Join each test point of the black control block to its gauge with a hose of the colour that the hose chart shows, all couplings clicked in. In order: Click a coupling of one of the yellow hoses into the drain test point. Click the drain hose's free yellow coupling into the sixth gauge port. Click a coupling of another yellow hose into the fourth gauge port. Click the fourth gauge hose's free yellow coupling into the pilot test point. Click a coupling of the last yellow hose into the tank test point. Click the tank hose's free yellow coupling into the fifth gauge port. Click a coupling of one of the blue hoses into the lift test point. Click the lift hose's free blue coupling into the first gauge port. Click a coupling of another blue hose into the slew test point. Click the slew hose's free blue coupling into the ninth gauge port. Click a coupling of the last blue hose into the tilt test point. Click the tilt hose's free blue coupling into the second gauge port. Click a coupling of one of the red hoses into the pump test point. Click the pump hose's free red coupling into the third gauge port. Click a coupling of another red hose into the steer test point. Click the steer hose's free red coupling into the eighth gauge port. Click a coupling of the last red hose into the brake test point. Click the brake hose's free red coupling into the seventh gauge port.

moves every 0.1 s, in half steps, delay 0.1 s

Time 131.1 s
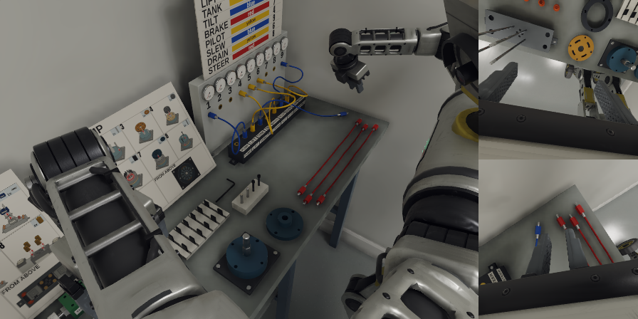C542 R593647492548584525549498413022e635595458 L455611306500600500557500582110e501556251

R567572538508538486500
R537590531507526490500
R504598524503512494500
R468574533503504497500
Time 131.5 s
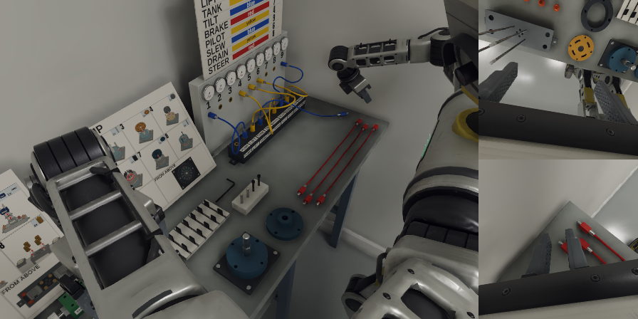C542 R605664500561578515525499403022e633599458 L455611306500600500557500582110e501556251

R441542546
R434522547
R442512541
R465504524
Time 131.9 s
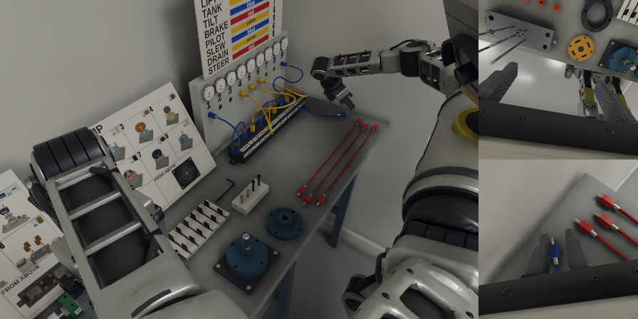C542 R594674509562577515524500403022e615606459 L455611306500600500557500582110e501556251

hold
hold
hold
R499522501500498497500
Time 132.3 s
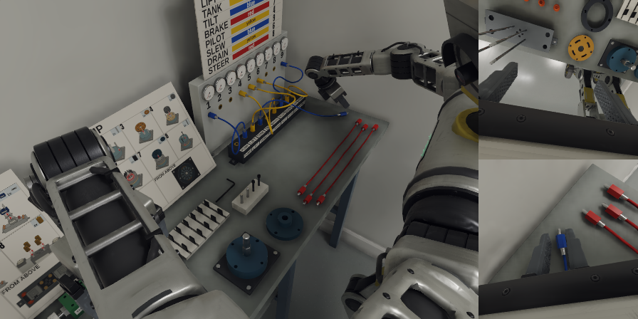C542 R591674511562577515524500403022e609607459 L455611306500600500557500582110e501556251

R497544503501500493500
R497544500
R499532501
R500524500
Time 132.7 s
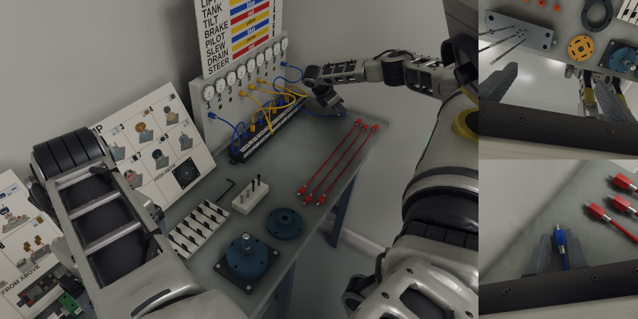C542 R590681511564575516524500403022e604612457 L455611306500600500557500582110e501556251

R500520500
R500512500
hold
hold
